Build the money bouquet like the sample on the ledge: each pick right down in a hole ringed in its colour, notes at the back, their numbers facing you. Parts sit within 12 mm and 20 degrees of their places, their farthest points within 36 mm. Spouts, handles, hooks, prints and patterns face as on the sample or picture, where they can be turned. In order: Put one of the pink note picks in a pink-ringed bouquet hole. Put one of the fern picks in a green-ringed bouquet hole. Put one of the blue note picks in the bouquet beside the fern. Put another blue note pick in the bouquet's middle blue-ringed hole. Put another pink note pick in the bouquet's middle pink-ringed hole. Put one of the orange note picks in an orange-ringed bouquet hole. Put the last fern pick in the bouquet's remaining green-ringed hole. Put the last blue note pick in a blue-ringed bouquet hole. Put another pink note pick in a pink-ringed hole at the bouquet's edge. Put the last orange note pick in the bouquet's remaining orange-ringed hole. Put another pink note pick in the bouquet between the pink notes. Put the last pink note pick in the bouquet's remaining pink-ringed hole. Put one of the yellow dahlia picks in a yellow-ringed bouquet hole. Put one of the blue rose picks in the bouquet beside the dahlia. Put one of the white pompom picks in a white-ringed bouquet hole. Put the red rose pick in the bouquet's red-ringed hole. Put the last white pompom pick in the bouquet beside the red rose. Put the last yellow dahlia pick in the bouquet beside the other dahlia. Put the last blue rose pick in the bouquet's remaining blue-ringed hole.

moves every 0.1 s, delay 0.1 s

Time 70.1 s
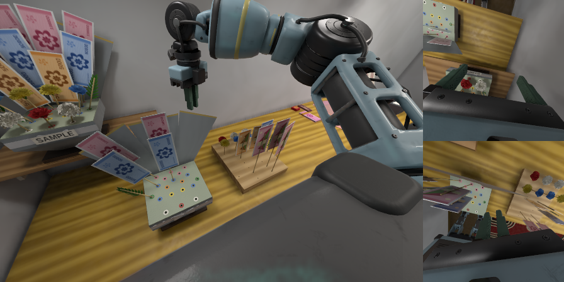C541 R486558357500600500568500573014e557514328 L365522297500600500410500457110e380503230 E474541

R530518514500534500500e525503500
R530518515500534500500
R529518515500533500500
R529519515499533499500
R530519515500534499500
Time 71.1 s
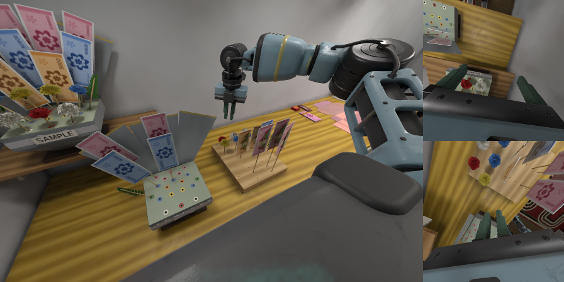C541 R519580373500600500589500454014e580522327 L365522297500600500410500457110e380503230 E474541

R531522516501533500500
R532524516501532500500
R530526515500529500500
R527526513500523500500
R520522510500514500500
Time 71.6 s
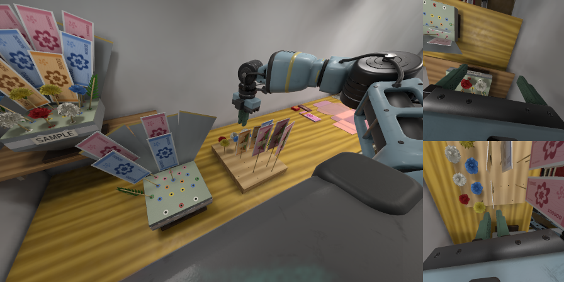C541 R534592381500600500553500415014e587527326 L365522297500600500410500457110e380503230 E474541

R513517507500507500500
R506509504
hold
hold
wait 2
R500506500
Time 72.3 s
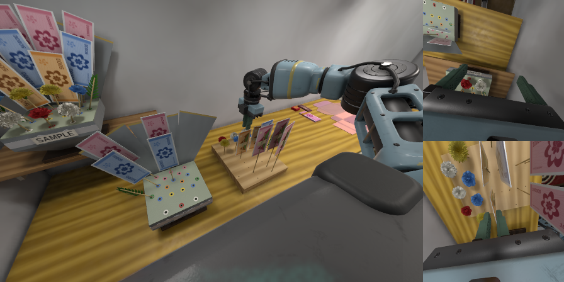C541 R539598383500600500545500410014e589530326 L365522297500600500410500457110e380503230 E474541

R501513500500501499500
R501519500
R500521500
R501519500
R500515499
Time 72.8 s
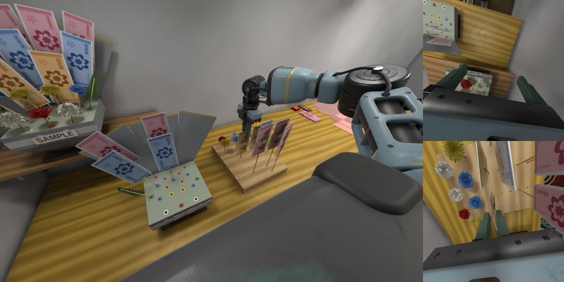C541 R539605383501600500544500410014e589533327 L365522297500600500410500457110e380503230 E474541

R500508499
R500503500
hold
hold
R500500500500500500486
hold
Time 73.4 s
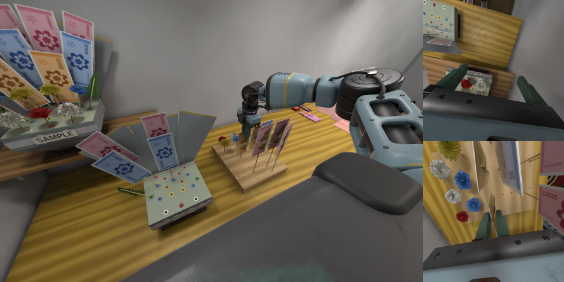C541 R539609383501600500544500410014e589535328 L365522297500600500410500457110e380503230 E474541

hold
hold
R500499500
R500496500
R500493500
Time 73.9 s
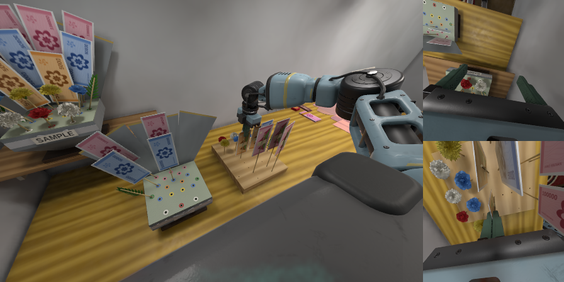C541 R539609383501600500544500410000e589535328 L365522297500600500410500457110e380503230 E474541

R500490500
R500487500e501492498
R500483500e501490497
R500480500
R499476500
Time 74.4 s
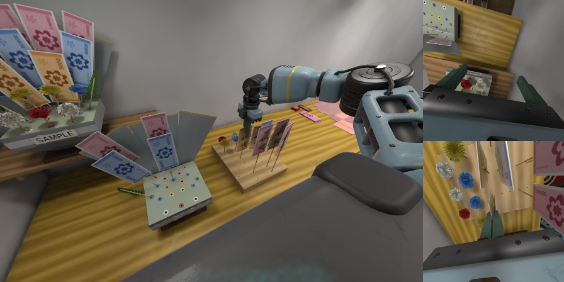C541 R539600383500600500544500410000e589531327 L365522297500600500410500457110e380503230 E474541

R498476498500498500500
R494475496500491501500
R491477492500484501500
R487481488500476501500
R483484485500470502500
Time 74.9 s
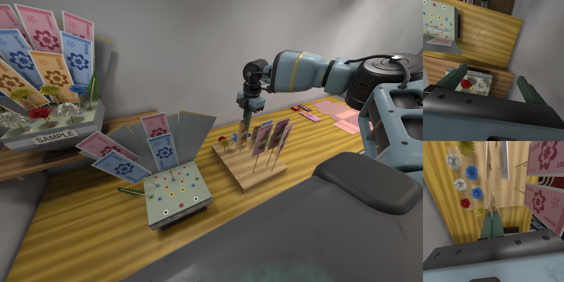C541 R536589381499600500559501419000e590527325 L365522297500600500410500457110e380503231 E474541

R481487483500467502500
R480489483500467502500e498494499
R480491483500467502500e496494500
R480492483500467503500e497497500
R481492483500467503500
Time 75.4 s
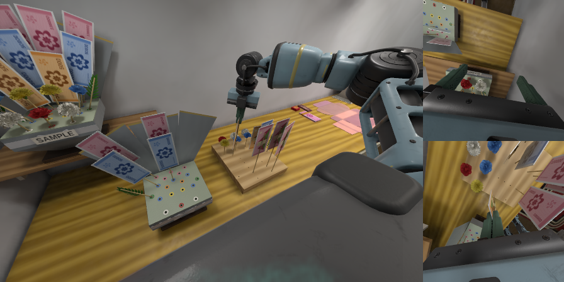C541 R525582371495600499597505475000e589525325 L365522297500600500410500457110e380503231 E474541

R481493483501467503500
R480494482501467503500
R480493482501467503500
R481492483502467503500
R481493483502467504500e495496501
